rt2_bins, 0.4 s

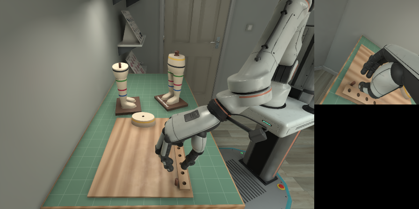R 721 186 94, 7 -3 -100, 90 -43 8, 22, tips 22 45 177, 34 88 178, 9 88 178, -14 57 93, -30 55 85. Base. Camera 910 465 492, -34 -80 -50, -92 39 1

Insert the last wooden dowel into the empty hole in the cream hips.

0 128 134 125 128 128 128 214 128 128 128 128 128 128 128 128 128 128 128 128 128 128 128 128 128 128
